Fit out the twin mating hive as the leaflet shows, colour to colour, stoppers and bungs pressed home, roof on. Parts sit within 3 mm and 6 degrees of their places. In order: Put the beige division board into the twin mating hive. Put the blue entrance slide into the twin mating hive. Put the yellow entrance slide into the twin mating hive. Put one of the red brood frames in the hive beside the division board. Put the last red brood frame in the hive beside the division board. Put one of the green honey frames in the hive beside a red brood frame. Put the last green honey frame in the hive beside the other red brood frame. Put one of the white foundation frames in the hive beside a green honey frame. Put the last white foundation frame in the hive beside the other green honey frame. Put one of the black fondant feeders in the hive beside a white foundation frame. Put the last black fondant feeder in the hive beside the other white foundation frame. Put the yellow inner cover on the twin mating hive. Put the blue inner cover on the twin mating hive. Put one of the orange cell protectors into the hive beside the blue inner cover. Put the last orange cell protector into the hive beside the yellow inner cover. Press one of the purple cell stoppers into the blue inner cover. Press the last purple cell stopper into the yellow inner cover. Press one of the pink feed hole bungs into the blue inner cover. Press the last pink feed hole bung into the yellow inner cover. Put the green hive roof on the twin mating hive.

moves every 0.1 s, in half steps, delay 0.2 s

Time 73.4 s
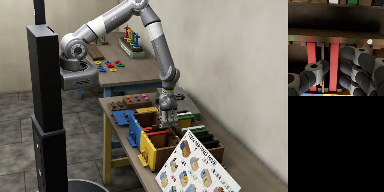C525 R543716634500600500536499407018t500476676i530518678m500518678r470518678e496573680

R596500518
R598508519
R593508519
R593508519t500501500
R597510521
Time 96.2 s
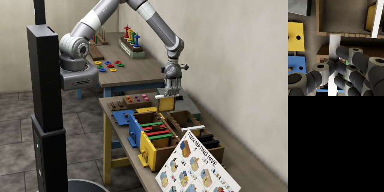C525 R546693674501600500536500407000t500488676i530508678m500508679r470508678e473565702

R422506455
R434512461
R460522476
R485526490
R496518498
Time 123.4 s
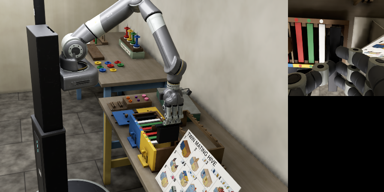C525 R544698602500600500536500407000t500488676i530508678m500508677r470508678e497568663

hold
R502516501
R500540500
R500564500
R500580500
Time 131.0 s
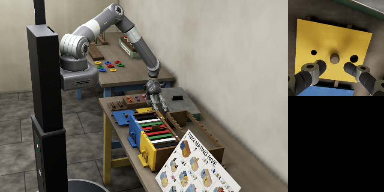C525 R528746730502600496548495412032t500470676i530625657m500525678r470622659e462602733

R498506499r500504496
R498516499
R500528500
R501534498
R501532498
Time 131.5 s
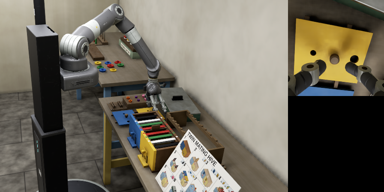C525 R527748730502600495548495412034t500470676i530624658m500527678r470622660e462603733

R501524498
R498516499
hold
hold
Rt500504500m500495500r500503497
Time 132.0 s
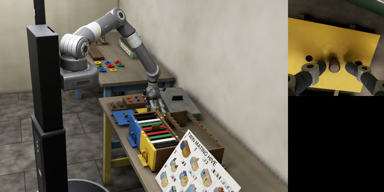C525 R527755730502600495548495412034t500470676i530624658m500527678r470622660e464609734

Rt500505500
Rt500505500m500495500
Rt500505500m500495500
Rt500505500m500495500
Rt500505500m500495500
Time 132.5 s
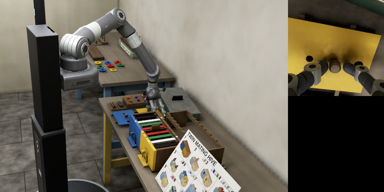C525 R527755730502600495548495412025t500474676i530624658m500522678r470621660e464609734

Rt500505500m500494500
Rt500504498i500501499m500492497r500503497
Rt500513495i500497502m500479491r500500499
R500502500t500521490i500494505m500467483r500496503
Rt500523490i500492507m500466482r500494505
Rt500523490i500493505m500465482r500495504
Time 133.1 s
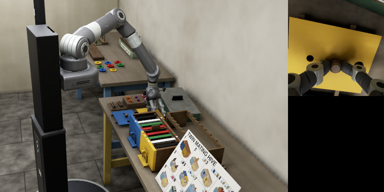C525 R527755730502600495548495412016t500478676i530620661m500517678r470618663e464609734

Ri500495504r500496503
Ri500495503
Ri500494504r500497502
R500496500
R500480500i500495503
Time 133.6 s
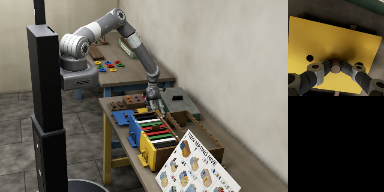C525 R527756730502600495548495412015t500479675i530609669m500517678r470610669e464609734

R501458498r500499501
R501432498
R500412500i500498501
R500400500
R500398496
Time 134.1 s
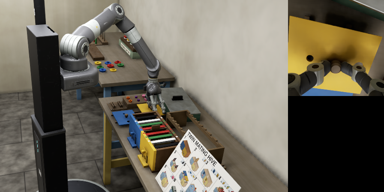C525 R528744730503600496548495412015t500479675i530603673m500517678r470607671e462602733

R502402479i500498501
R504410460e481436475
R508434433e499448470
R510460411i500498501
R512484399
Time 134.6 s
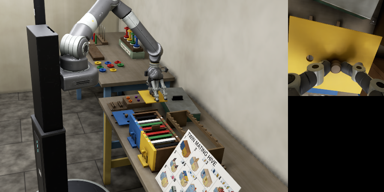C525 R528718723503600496548495413015t500479675i530601674m500517678r470606672e455582727

R511496396
R511500396
R510498398
R511498396
R511500396
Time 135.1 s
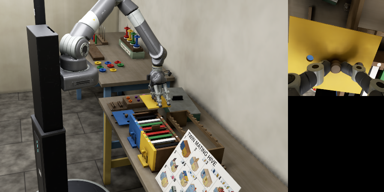C525 R531715695503600496548495413015t500479675i530600675m500517678r470606672e464573716

R511500396e545492453
R511500396e543494452
R510500398e543494448
R510498398e543494443
R511498396e542498442
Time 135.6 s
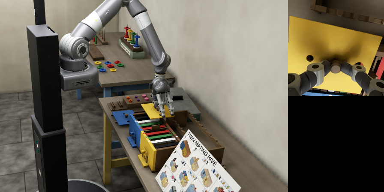C525 R534715666502600496548495413015t500479675i530600675m500517678r470606672e477569702

R511500396e542500441
R511500396e541502440
R511498396e537504438
R509498395e535508437
R509500400
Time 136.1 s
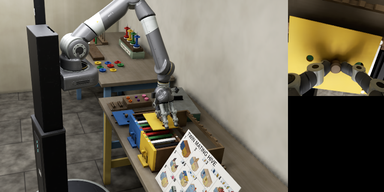C525 R537715638502600496548495413015t500479675i530600675m500517678r470606672e490569685

R509512413
R506524429
R503530462
R501530489
R499518502
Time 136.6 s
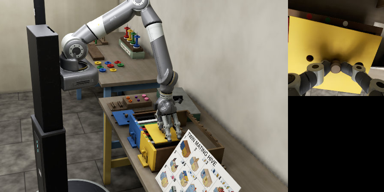C525 R539718614502600496548495413015t500479675i530600675m500517678r470606672e499573669

R501506503
R500500500
hold
R499500502500498500500
R497502505498496504500
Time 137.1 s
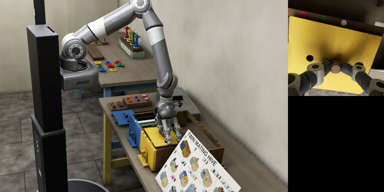C525 R540722614502600495548495413014t500479675i530600675m500517678r470606672e502576667

R496504507496494509500
R499508506
R503510504498498504500
R504508500
R506506501
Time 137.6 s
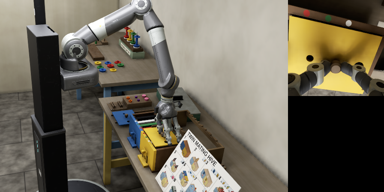C525 R539723615498600493551495414014t500479675i530600675m500517678r470606672e502578670

R504504502500500496500
R497506501501500494500
R496506498503500495500
R497508496503500495500
R498504499
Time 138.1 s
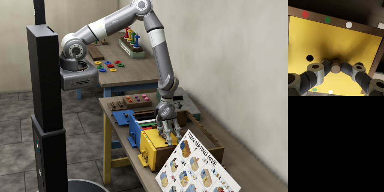C525 R539726615501600494551494414014t500479675i530600675m500517678r470606672e503578668

hold
hold
hold
Rt500517493i500499500m500473487
Rt500506498m500490497r500501500
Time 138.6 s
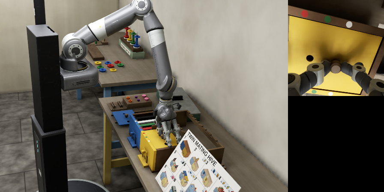C525 R539726615502600495551494414015t500479675i530599675m500517678r470606672e503578666

Rt500499500i500501500m500501500
Rt500498500i500501500m500502500
Rt500497500m500503500r500500501
Rt500496500m500503500r500498502
Rt500492500i500512493m500508500r500508494
Rt500495500i500518488r500512491
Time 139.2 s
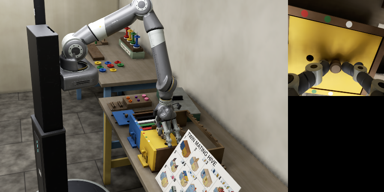C525 R539726615502600495551494414021t500476676i530600675m500521678r470607671e503578666

Ri500517488m500505500r500510493
Ri500512490r500511491
R500498500i500509493r500509493
R500482500i500506495r500505495
R498462504r500505496
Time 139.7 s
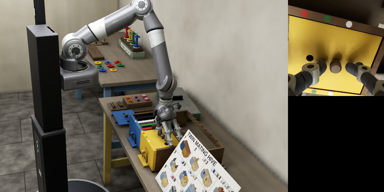C525 R539726615502600495551494414034t500471676i530619661m500528678r470619662e503578666

R491444518r500505496
R481442535i500501499r500503497
R468464560500502500500r500503497
R458490582r500502498
R454504593e459482556
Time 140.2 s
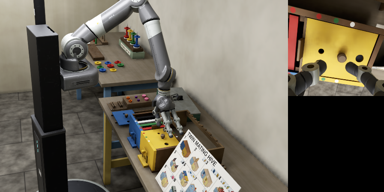C525 R536714620503600495551494414034t500471676i530624657m500528678r470623659e496569671

R454506593e459484556
R452504593e459484551
R453504591502500501500e457484548
R453506591
R453504593502502501500
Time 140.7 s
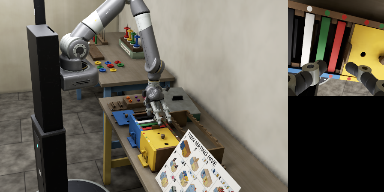C525 R524715645503600494550494414034t500471676i530624657m500528678r470624657e484563685

R453504593
R453504591
R453504591
R453504591
R453504591
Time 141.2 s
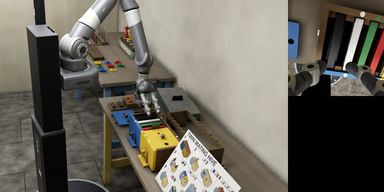C525 R510716671503600495549494413034t500471676i530625657m500528678r470624657e470560698

R453504591500502500500
R453506591
R455510592502500501500e437514547
R457524588
R459540580
